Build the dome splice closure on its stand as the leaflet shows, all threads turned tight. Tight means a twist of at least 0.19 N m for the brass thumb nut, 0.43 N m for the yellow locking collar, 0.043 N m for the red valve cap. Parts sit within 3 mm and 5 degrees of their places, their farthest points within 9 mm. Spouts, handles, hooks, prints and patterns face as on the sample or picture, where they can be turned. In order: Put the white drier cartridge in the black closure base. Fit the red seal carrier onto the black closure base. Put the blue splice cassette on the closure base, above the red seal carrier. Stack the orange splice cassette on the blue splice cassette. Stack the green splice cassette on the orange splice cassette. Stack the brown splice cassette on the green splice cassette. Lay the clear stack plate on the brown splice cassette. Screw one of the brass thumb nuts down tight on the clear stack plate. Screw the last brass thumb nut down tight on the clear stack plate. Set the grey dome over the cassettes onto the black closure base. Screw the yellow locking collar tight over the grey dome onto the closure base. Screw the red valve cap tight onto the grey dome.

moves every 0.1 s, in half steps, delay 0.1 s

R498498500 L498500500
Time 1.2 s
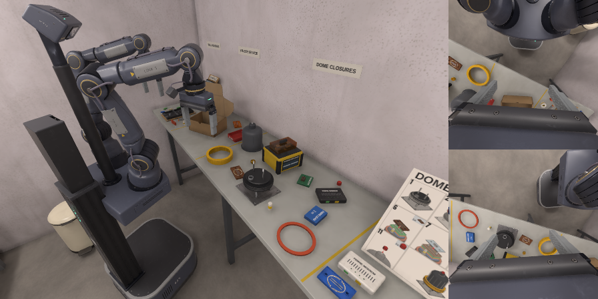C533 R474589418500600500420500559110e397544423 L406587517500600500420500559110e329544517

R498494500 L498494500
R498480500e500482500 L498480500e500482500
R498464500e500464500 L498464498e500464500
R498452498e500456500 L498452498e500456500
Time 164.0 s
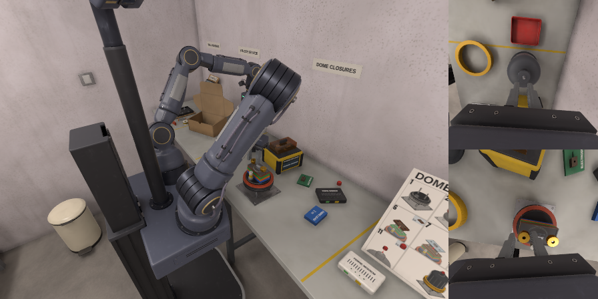C533 R522641438499600500579501438034e526541371 L529625521500600500586500551016e458545495

hold
hold
R500500500500500500466
hold
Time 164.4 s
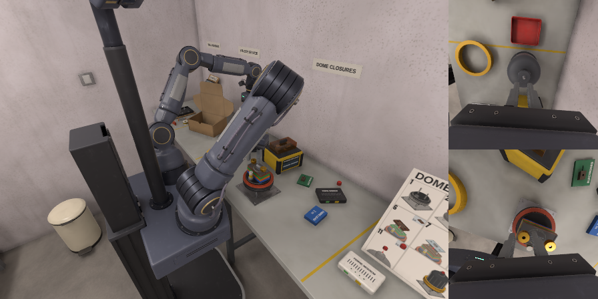C533 R522641438499600500585501447034e527541371 L529625521500600500586500551016e458545495

hold
R498498498
hold
hold
R496498498500510500500
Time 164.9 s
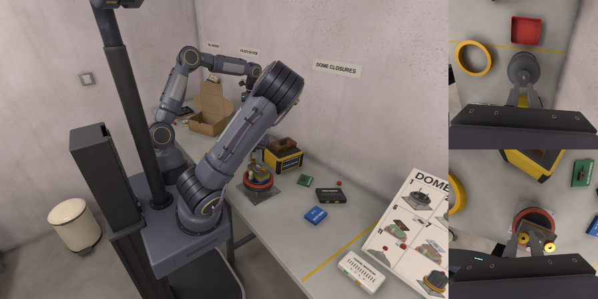C533 R522641438499600500585501447024e527542371 L529625521500600500586500551016e458545495

R496498498500550500500
R496498498500594500500
R496498498500618500500
R496498498500620500500
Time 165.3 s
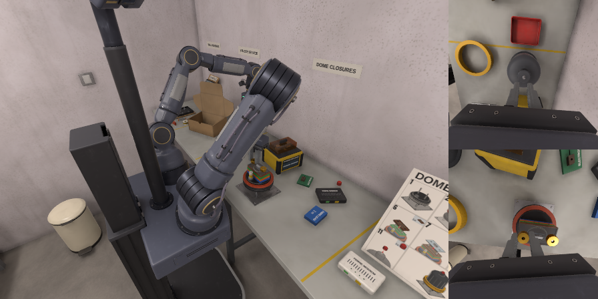C533 R522641438499600500561500421024e524540372 L529625521500600500586500551016e458545495

R496498498500622500500
R494498501500622500500
R494498501500620502500
R494498501500622502500
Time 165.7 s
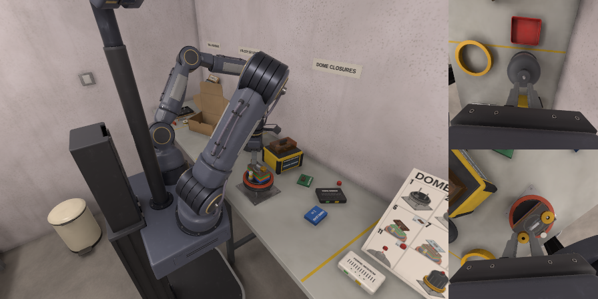C533 R522641438500600500465500406024e517536375 L529625521500600500586500551016e458545495

R494498503500620502500
R496498502500622502500
R496498502500620500500
R496498504500622500500
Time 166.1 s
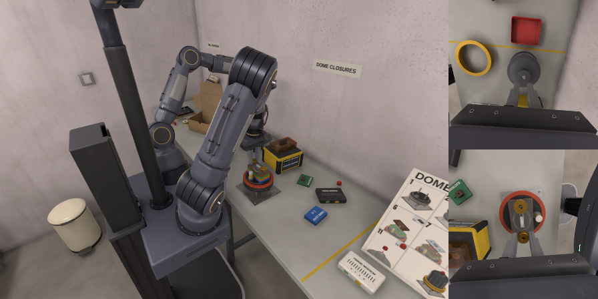C533 R522641438500600500409500458024e513534377 L529625521500600500586500551016e458545495

R496498504500622500500
R498498504502622500500
R498498504502622500500
R498498504502622500500
